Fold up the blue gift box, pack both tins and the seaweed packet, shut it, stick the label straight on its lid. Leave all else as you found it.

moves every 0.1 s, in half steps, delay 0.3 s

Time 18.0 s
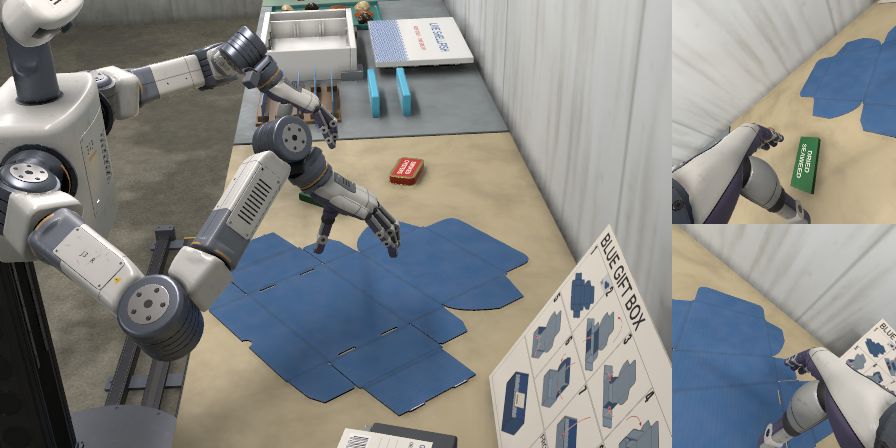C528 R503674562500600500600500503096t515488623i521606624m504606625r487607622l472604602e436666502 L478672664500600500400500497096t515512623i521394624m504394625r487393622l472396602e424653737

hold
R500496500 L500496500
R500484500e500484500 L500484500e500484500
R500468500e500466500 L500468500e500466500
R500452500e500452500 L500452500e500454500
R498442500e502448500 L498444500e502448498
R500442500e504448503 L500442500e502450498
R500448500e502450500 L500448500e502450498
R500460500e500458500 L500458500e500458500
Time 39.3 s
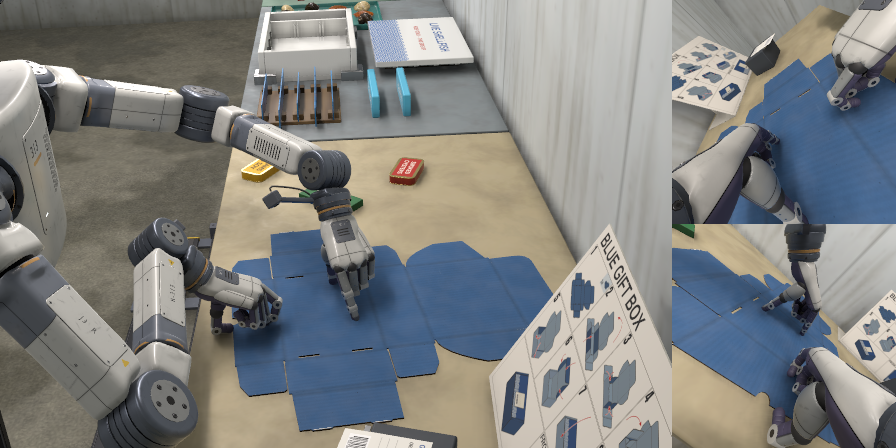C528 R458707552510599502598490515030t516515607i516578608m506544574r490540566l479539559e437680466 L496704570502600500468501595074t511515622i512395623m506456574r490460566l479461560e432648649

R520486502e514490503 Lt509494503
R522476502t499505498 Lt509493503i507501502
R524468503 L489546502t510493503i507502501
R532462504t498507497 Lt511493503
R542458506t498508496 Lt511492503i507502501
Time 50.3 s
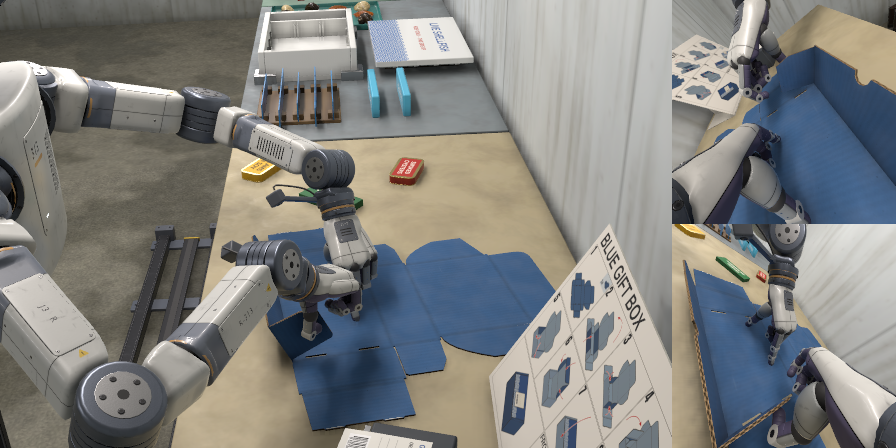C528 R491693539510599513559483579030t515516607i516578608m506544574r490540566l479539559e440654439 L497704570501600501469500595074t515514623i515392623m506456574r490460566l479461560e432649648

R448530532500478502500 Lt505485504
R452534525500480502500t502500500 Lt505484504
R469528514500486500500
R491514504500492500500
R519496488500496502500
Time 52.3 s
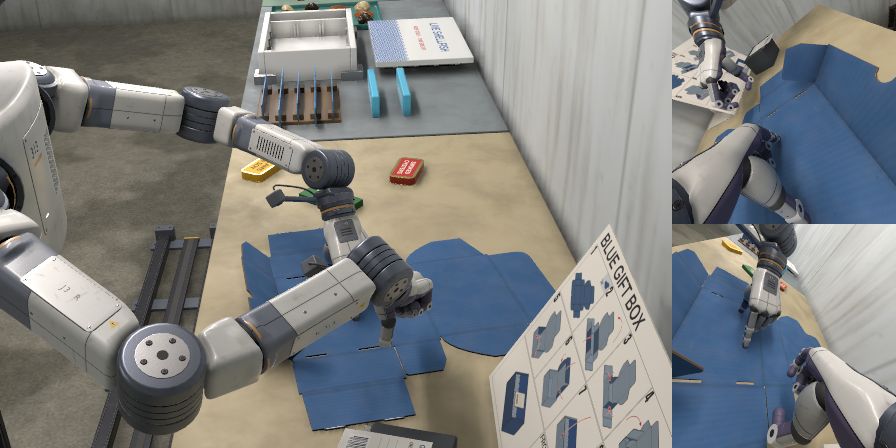C528 R522694527503599512531488594030t516516607i516578608m506544574r490540566l479539559e452650452 L497704570501600501469500595074t515513623i515393623m506456574r490460566l479461560e432649648

hold
hold
hold
hold
hold
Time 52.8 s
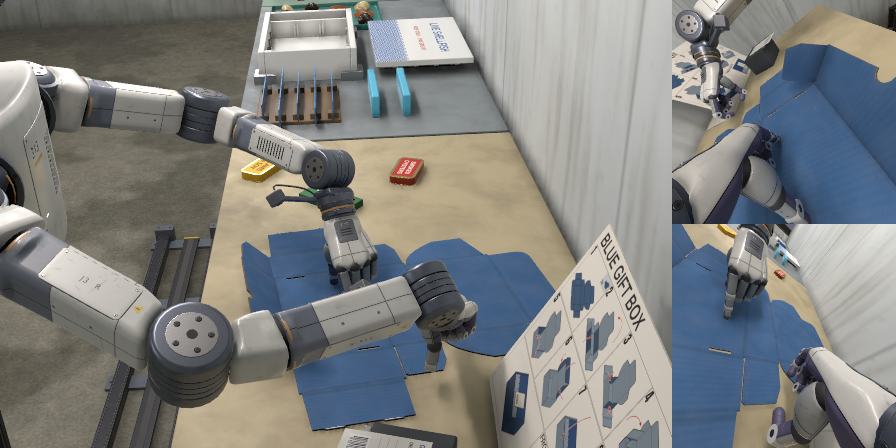C528 R533699523503599510530490595030t516516607i516578608m506544574r490540566l479539559e455650459 L497704570501600501469500595074t515513623i515393623m506456574r490460566l479461560e432649648

R506510499
hold
hold
hold
R505522503
R505538507
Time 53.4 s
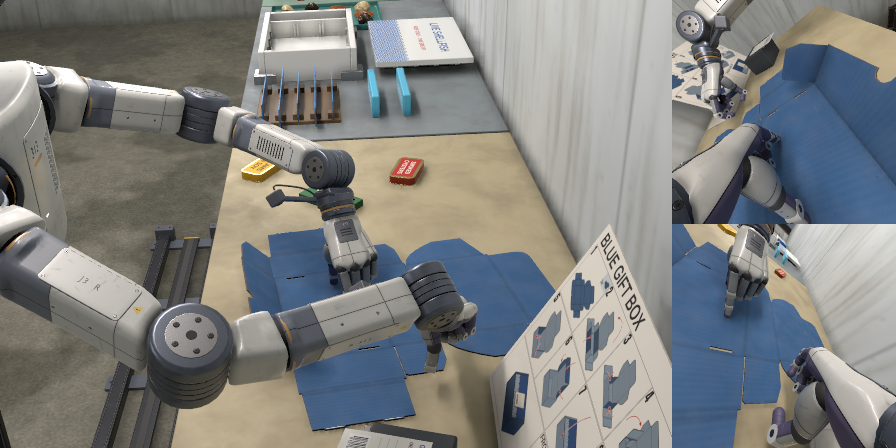C528 R533699523503599509530490595030t516516607i516578608m506544574r490540566l479539559e455650458 L497704570501600501469500595074t515513623i515393623m506456574r490460566l479461560e432649648

R504550509
R504548511
R504536511 Lt504485504
R503522515
R503514517
R502514519
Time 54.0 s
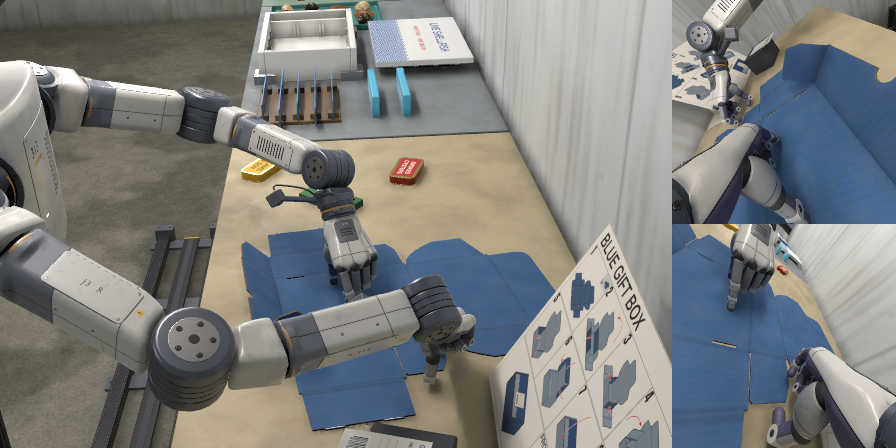C528 R533706524503599509530490595030t516516607i516578608m506544574r490540566l479539559e455653461 L497704570501600501469500595074t515513623i515393623m506456574r490460566l479461560e432649648

R503514513 Li500497498
R503512513e502496500 Lt505485504
R504504511t502502500
R504496511t503502499 Li501496498
R503484513 Lt506484504
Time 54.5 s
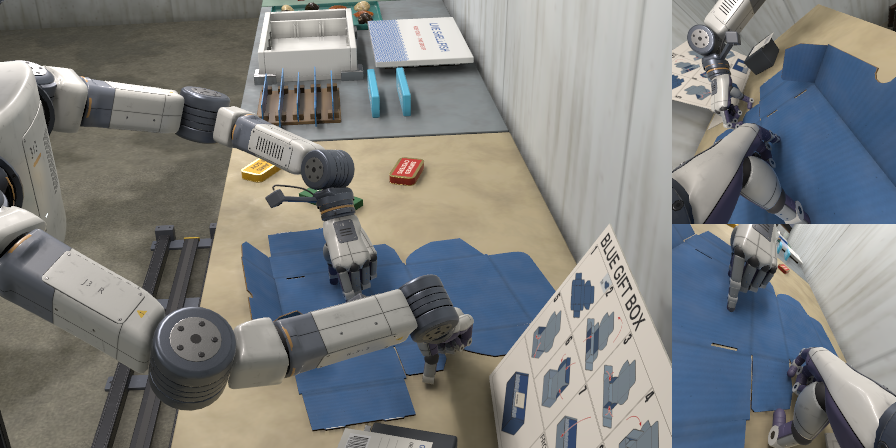C528 R532707526504600509530490595031t514515607i516578608m506544574r490540566l479539559e455654462 L497704570501600501469500595074t514514622i515393623m506456574r490460566l479461560e432649648

R503474515t504503498
R502466519 Lt505483504
R501464523t504504498
R500464529t504504498
R499466535 Li499496498
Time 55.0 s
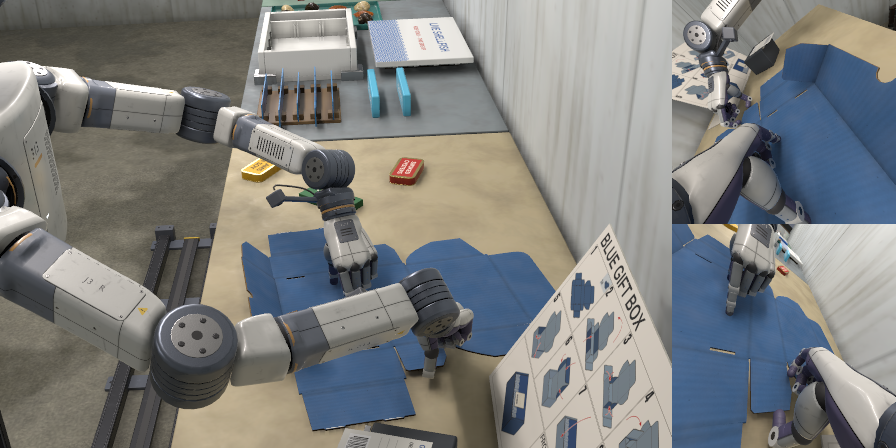C528 R532703527504600509530490595031t514514608i516578608m506544574r490540566l479539559e456651461 L498704570501600501469500595075t515514622i516393623m506456574r490460566l479461560e432649648

R497474544504498503500t504503498 Lt505482505
R497486553504494501500
R497502565506492501500
R497516573506490501500
R497532577504492503500t500499500
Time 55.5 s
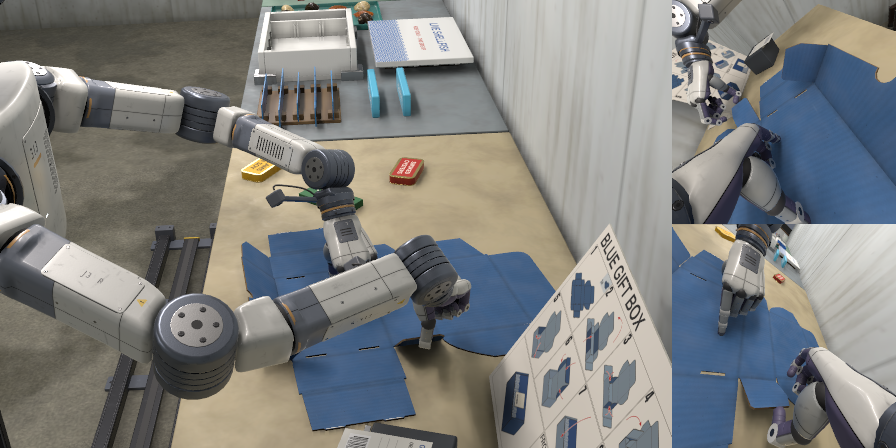C528 R531692532503599510529489595028t516517606i516578608m506544574r490540566l479539559e458647462 L497704570501600501469499595074t515513623i515392623m506456574r490460566l479461560e432649648

R499544573502492502500t498497501e507512546
R500538569t498496501e507510544 Li501498499
R497526563502496498500t498497501e506506542
R497536556502496500500t498498500 Lt505484504
R500546549500494500500 Lt505484504
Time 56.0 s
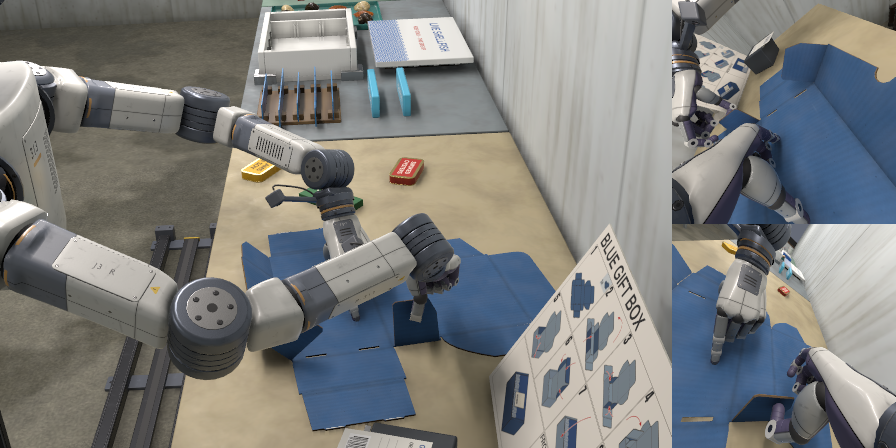C528 R529694549502599513522487597027t518518606i516578608m506544574r490540566l479539559e461649473 L498704571501600501469499595074t516513623i516392623m506456574r490460566l479461560e432648648

R503550537t499499500
R503544527500496500500t499499500 Lt505484504
R505516513
R505482503 Li499498499
R507442493
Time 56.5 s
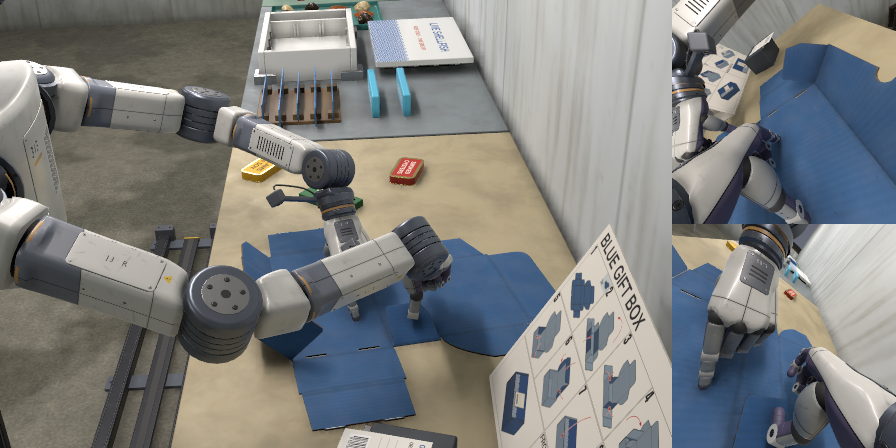C528 R527702561502599513519486597030t516516607i516578608m506544574r490540566l479539559e461652483 L498704571501600501469500595074t516513623i516392623m506456574r490460566l479461560e432648648

R506418483
R495418456500496500500t500501500e506464440
R483440423498492502500e494474417 Li499499499
R471472392498488502500e480490398
R466496375500486502500t501500500e467502393 Lt504483504
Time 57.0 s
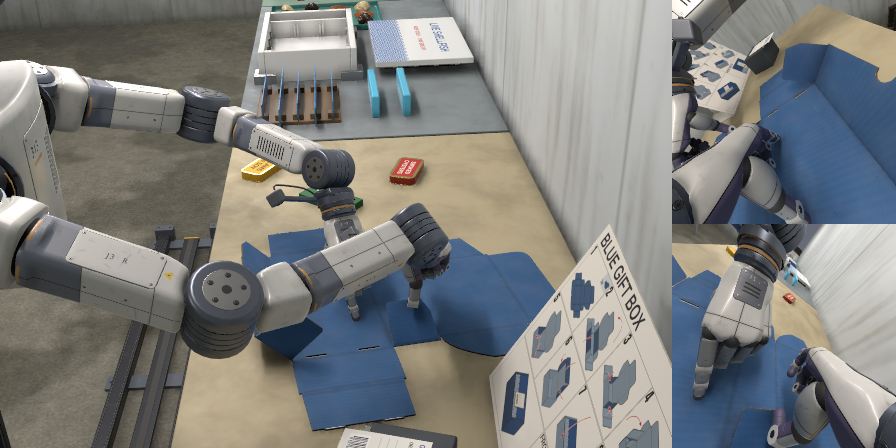C528 R527691560502599514518486597030t515515607i516578608m506544574r490540566l479539559e462647477 L497704571501600501469500595074t515513623i515392623m506456574r490460566l479461560e432648648

R462516368499484504500
R464524368499484504500
R463532370497484504500
R463538370498486502500
R463548372498486502500 Lt505482504
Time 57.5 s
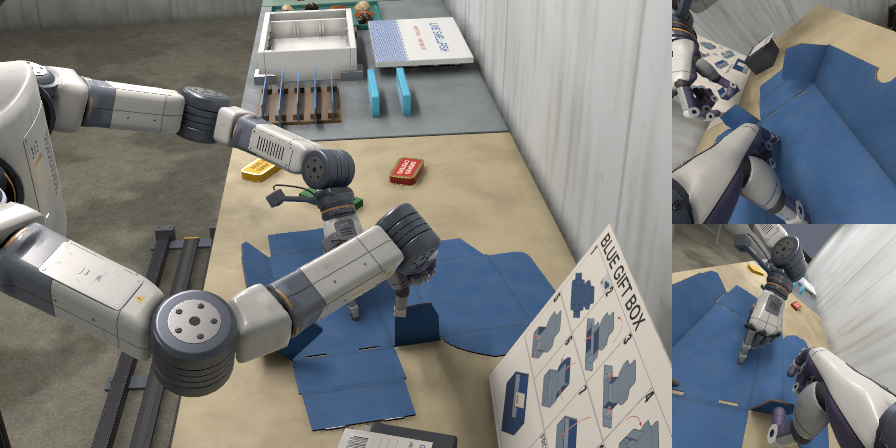C528 R519685536502599513508487599030t516516607i516578608m506544574r490540566l479539559e456646456 L497704570501600501469500595074t515513623i515392623m506456574r490460566l479461560e432649648

R467554381498486502500e449504439
R475556405497488504500e462500456 Li500498499
R485550434497490504500
R497532467 Lt505481505
hold
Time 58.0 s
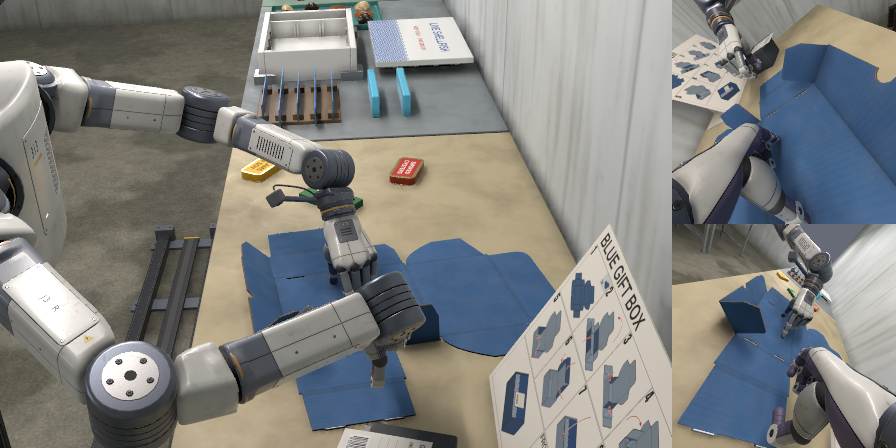C528 R508694504500599511496489599030t516516607i516578608m506544574r490540566l479539559e442648437 L497704570501600501469500595074t515514623i515393623m506456574r490460566l479461560e432649648

R506506501
hold
R506506501
R506514501
R505528505
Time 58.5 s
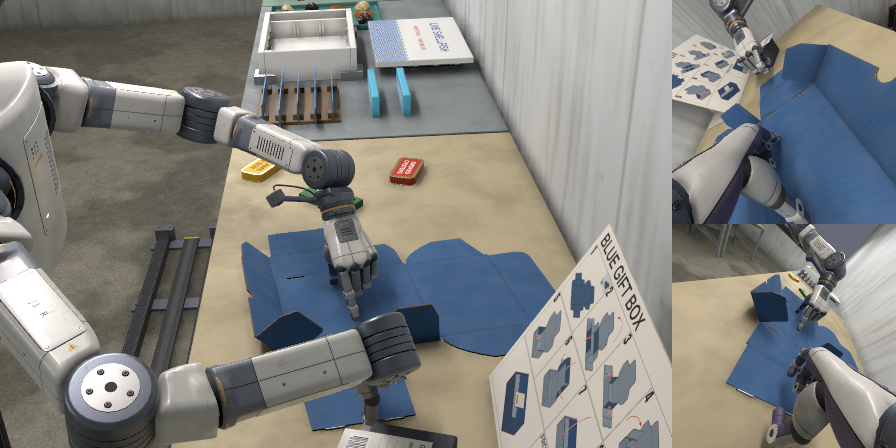C528 R505699495499599510492490599030t516516607i516578608m506544574r490540566l479539559e439649434 L497704571501600501469500595074t515513623i515392623m506456574r490460566l479461560e432649648

R504542509 Lt504482504
R504548509
R504542509 Lt504483504
R503528513
R503514517 Lt504482504
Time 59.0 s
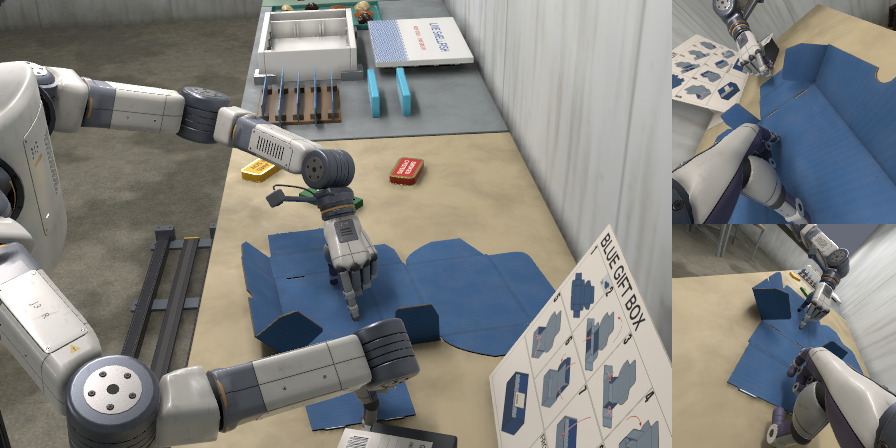C528 R504703496499599510492490599030t516516607i516578608m506544574r490540566l479539559e439650434 L497704570501600501469500595074t515513623i515392623m506456574r490460566l479461560e432649648

R502514521
R503514517
R504512511
R502508511t499501500 Li500499499
R504502511504500501500 Lt505481505
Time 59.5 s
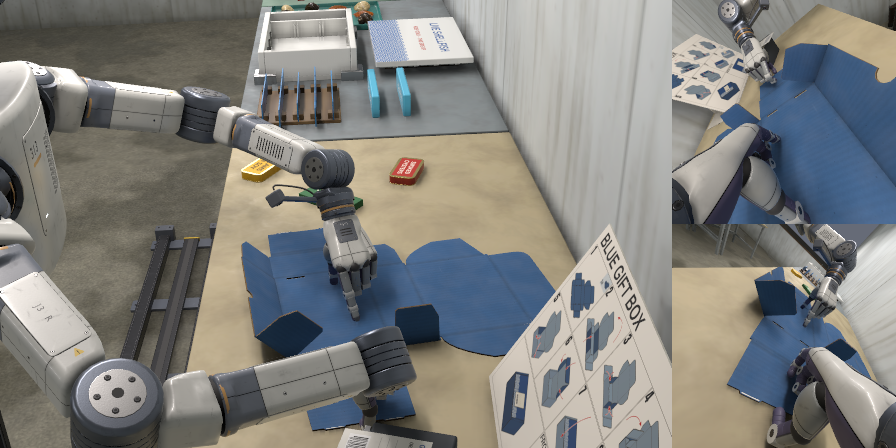C528 R504707499499600510492490599030t516516607i516578608m506544574r490540566l479539559e439652436 L497704570501600501469499595074t515513623i515392623m506456574r490460566l479461560e432649648

R504492511t500502499
R504482511504500501500
R503472513506500501500t500504498
R503468517508500502500
R502464521512500502500
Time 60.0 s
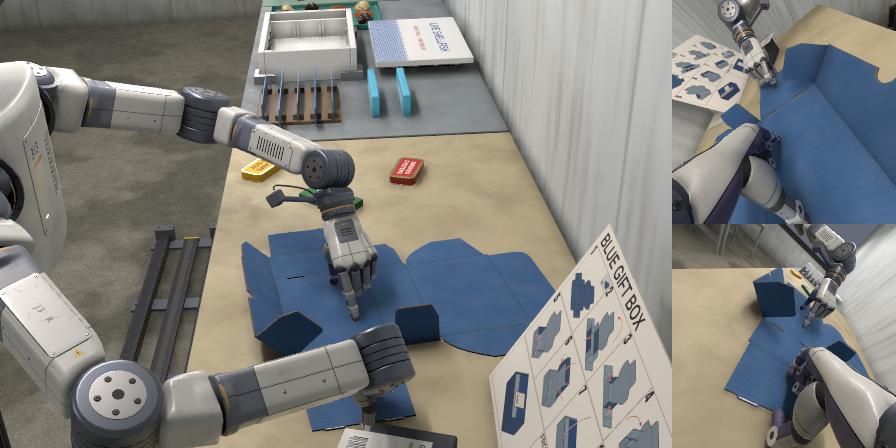C528 R504706500499599510492490599032t516514608i516578608m506544574r490540566l479539559e439652436 L497704570501600501469500595074t515513623i515393623m506456574r490460566l479461560e432649648

R501460523516500503500t501505498e497490493
R501462527520498504500t501505497 Li500498498
R500464531526498503500t501505497
R499478535530498504500t500504498
R497498536534500505500 Lt505482504
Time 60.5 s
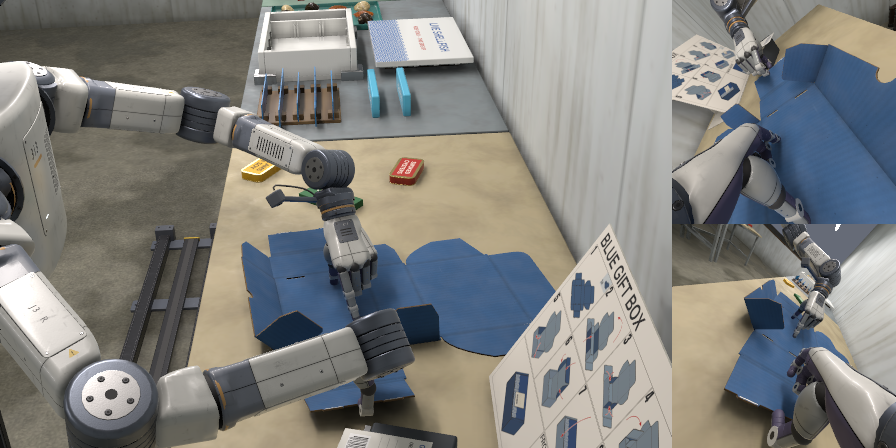C528 R504698501499599517493483598032t515514608i516578608m506544574r490540566l479539559e438650434 L497704570501600501469500595074t515513623i515393623m506456574r490460566l479461560e432649648

R499520536532500504500
R499542536527498506500t500499500
R499560536524498505500
R499574535517498506500t500494502
R501572533509498506500t500487505
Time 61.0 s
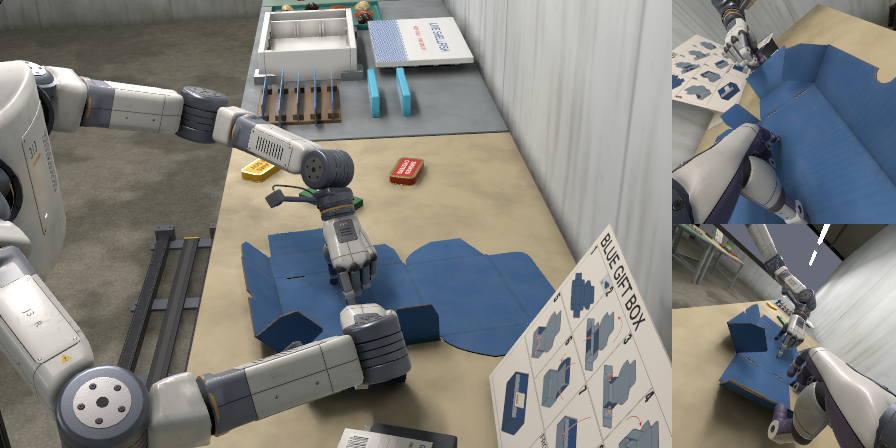C528 R502689507498592540493460592024t516521605i516578608m506544574r490540566l479539559e436653434 L497704570501600501469500595074t514513623i515392623m506456574r490460566l479461560e432649648

R507514524505500503500t500492502
R500482518496500501500
R500468522488500500500t500496500 Lt504481504
R502460529480500500500e518462491
R501456537474500499500t500500499
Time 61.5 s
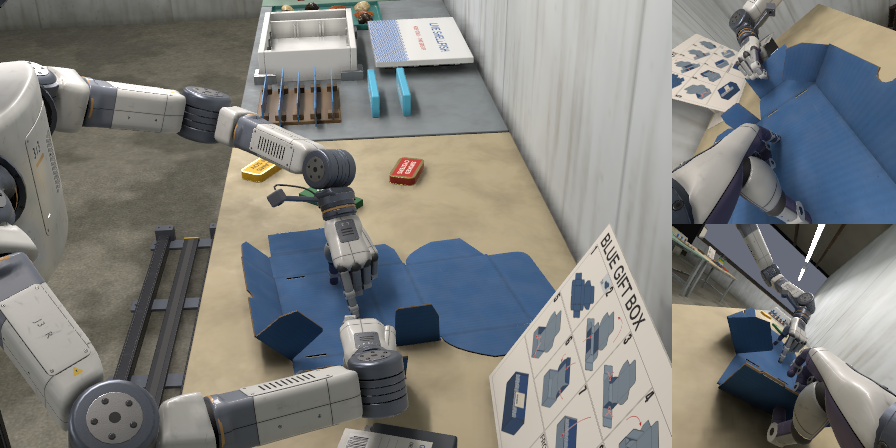C528 R501698514496587550493450586029t516516607i516578608m506544574r490540566l479539559e436660438 L498704571501600501469499595074t516513623i516392623m506456574r490460566l479461560e432648648

R499456545468500498500 Lt505481505
R495460552466500497500t500503499
R496468558465500499500t500504499
R495476562467500499500t500505498
R495484564469500500500t501506498l500500501
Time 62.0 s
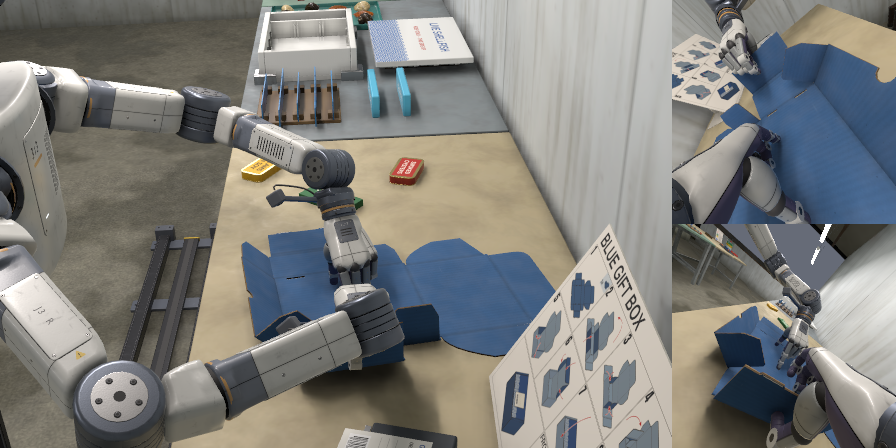C528 R500687521498595530492470595034t516512608i516578608m506544574r490540566l479539559e442650438 L497704570501600501469499595074t515513623i515392623m506456574r490460566l479461560e432649648

R495492562473502501500r500499500
R499496545479502502500t501506498l499500501
R503496515487502502500
R510488482497502504500t501505498l500499502
R517470457505502503500e489482473 Lt504483504
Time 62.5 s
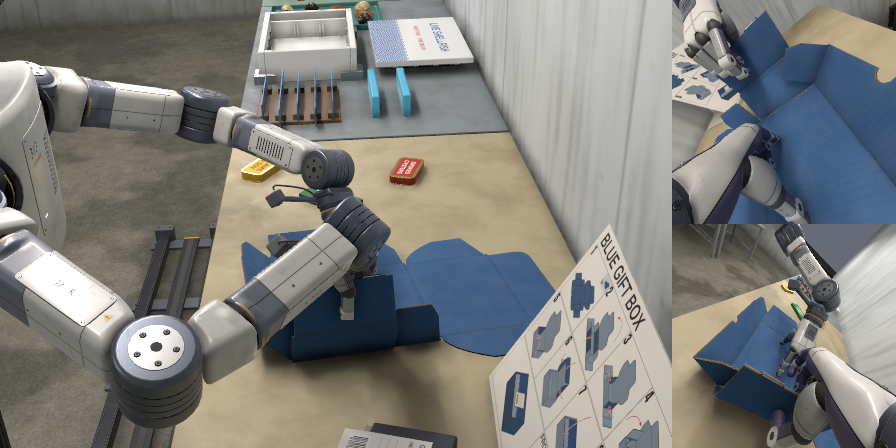C528 R497680534501600504492496600031t516514608i516578608m506544574r490541566l479540559e452643448 L497704570501600501469500595073t515513623i515392623m506456574r490460566l479461560e432649648

R519452449509500504500t500502498e484478466 Lt504483504
R518440451514500503500t500500499l500500499e482480466
R513448464516500503500e485486472
R511468478t499497501
R510490490t499496501
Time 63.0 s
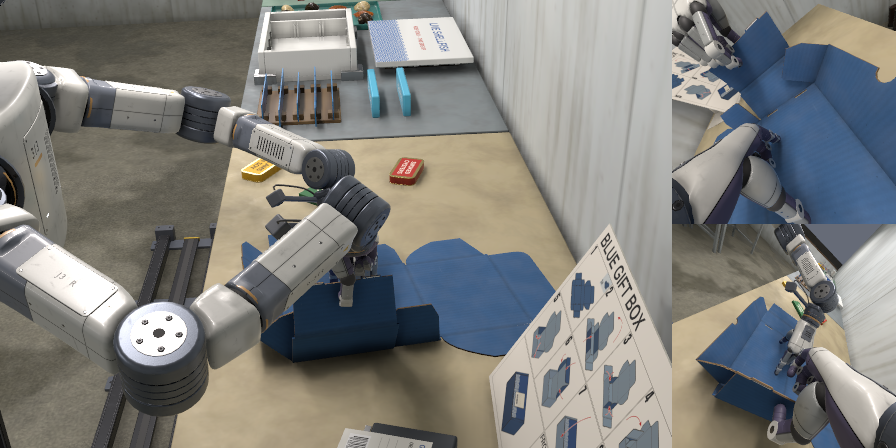C528 R498674529500600503492497600026t517520606i516578608m506544574r490540566l479539560e451640444 L497704570501600501469499595074t515513623i515392623m506456574r490460566l479461560e432649648

R509500498502500502500r500501500
Lt504482504
hold
hold
L498532502
